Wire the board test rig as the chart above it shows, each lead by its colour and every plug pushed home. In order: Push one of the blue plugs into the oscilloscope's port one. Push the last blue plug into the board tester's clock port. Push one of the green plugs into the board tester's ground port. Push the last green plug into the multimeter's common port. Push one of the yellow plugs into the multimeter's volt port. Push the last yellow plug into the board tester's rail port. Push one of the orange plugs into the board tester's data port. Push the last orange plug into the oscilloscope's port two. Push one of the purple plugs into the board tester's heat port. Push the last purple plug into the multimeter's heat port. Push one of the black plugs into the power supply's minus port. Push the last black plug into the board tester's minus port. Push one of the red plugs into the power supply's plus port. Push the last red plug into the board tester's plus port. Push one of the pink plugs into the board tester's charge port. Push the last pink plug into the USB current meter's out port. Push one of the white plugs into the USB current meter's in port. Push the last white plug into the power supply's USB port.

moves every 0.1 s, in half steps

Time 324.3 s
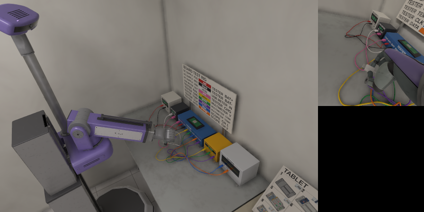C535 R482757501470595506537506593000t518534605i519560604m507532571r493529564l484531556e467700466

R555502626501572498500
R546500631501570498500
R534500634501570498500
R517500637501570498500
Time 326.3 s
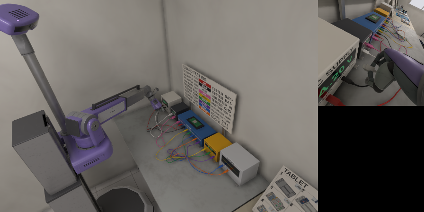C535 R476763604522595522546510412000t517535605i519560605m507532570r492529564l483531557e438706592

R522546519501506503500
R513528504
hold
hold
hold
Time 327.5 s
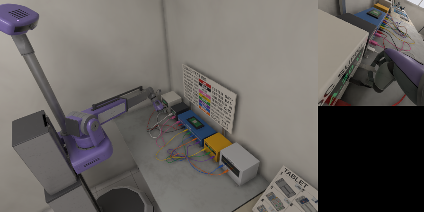C535 R480769607524594522541511409000t517535605i519560605m507532570r492529564l483531557e442712597

R514502507502510496500
R515500505
R513498504
R512496503
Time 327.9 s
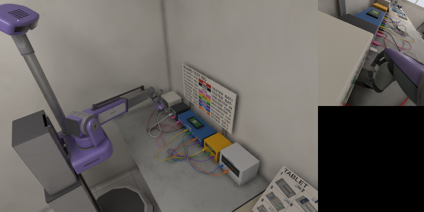C535 R483769608526594522538511408000t517535605i519560605m507532570r492529564l483531557e445713600

R510496503
hold
hold
Rt505521483
hold
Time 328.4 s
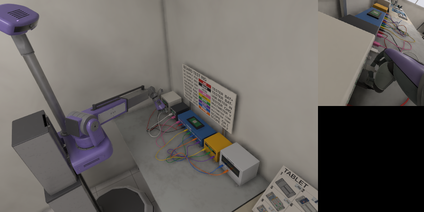C535 R483769608526594522538511408000t516535604i519560605m507532570r492529564l483531557e445712600

hold
R504498500500502500500
R508498502500504500500
R512498503500506500500
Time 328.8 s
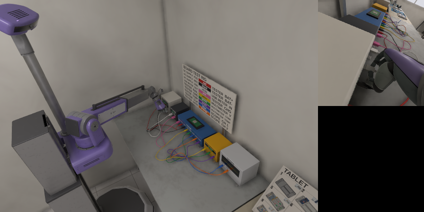C535 R483769609527594521537511408000t517535604i519561605m507532570r492529564l483531557e446712601

R513500504500508500500
R513500504502508501500
R515500505502508501500
R517500506500506500500
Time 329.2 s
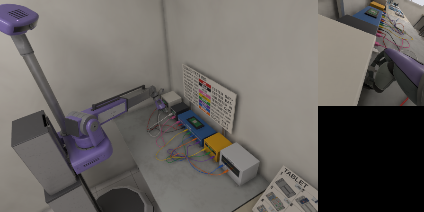C535 R485769609528594521532511406000t516535604i519561605m507532570r492529564l483531557e447712602

R519500507500506500500
R516500503500506500500
Rt505519487i505479484
hold
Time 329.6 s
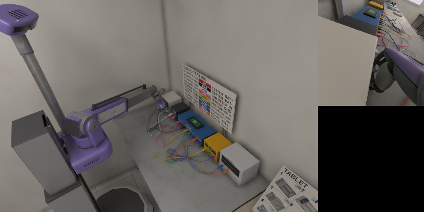C535 R485769610528594520529511405000t514536604i518561605m507532570r492529564l483531557e449713604

hold
R508502502t503510494i502488493
R504502500t501500500i500501500r500500499
R501502498r500499500
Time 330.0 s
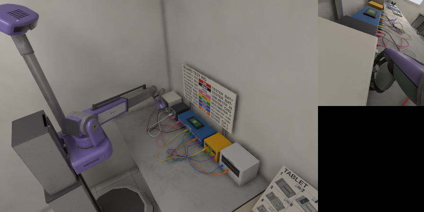C535 R485769610529594520529511405000t513535604i518562605m507532570r493529564l483531557e449712604

R499500497t501499500i500501500r499500500
R499500497t501499500r500501500
Rt501498500i500501500r500501500
Rt500494500i499504501m500500501
